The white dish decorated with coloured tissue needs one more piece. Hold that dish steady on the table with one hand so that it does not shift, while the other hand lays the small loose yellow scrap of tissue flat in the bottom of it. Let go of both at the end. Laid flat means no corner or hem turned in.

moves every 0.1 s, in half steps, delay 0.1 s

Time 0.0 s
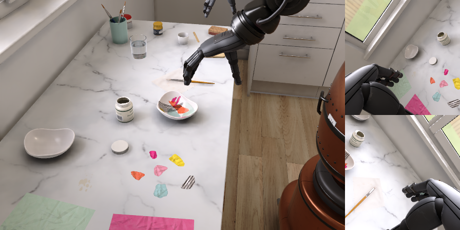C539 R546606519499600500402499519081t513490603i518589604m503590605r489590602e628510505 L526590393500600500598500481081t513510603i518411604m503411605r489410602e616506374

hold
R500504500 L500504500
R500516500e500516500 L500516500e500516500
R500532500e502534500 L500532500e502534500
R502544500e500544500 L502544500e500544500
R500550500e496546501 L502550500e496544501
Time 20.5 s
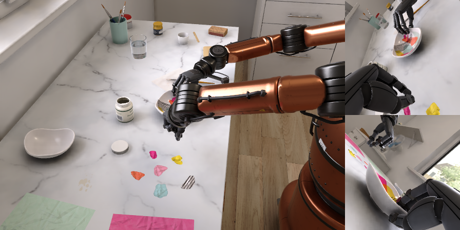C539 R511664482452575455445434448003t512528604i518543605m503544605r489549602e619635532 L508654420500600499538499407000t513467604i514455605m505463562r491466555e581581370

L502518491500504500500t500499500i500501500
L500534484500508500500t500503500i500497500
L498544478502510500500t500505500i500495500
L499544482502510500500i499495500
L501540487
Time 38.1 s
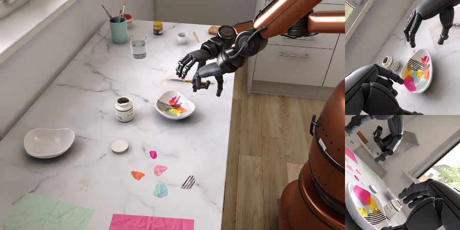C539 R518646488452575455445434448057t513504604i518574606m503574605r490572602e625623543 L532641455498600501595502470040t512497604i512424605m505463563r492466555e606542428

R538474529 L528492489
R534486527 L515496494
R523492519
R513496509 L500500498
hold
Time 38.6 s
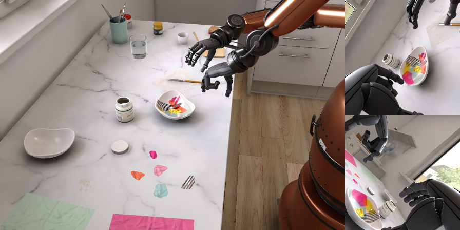C539 R526640494452575455445434448060t513503604i518575605m503575605r490576602e633618551 L537640453498600501595502470040t512497604i512424605m505463563r492466555e611538427

hold
hold
hold
L502500500
hold
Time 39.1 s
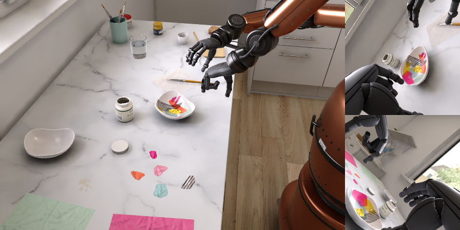C539 R526640494452575455445434448060t513503604i518575605m503575605r490576602e633618551 L537640453498600500595502470040t512497604i512424605m505463563r492466555e610538427

hold
hold
hold
hold
hold
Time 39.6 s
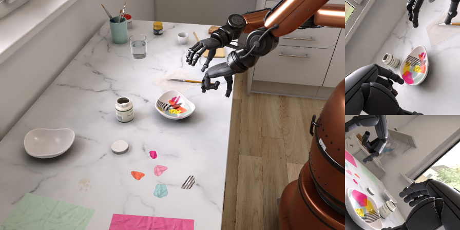C539 R526640494452575455445434448060t513503604i518575605m503575605r490576602e633618551 L537640453498600500595502470040t512497604i512424605m505463563r492466555e611538427

done
